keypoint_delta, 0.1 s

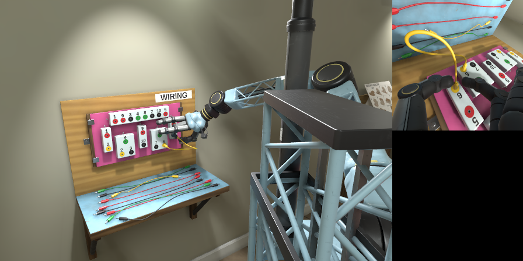R -96 403 1197, -73 66 17, -63 -57 -53, 16, tips 0 -21 158, 30 125 157, 0 19 160, -30 124 157. Base. Camera 1342, 0 29 96, 100 1 0

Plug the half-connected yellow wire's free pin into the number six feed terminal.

R500500500498497498503502502t500502500i500500500m500498500r500500500
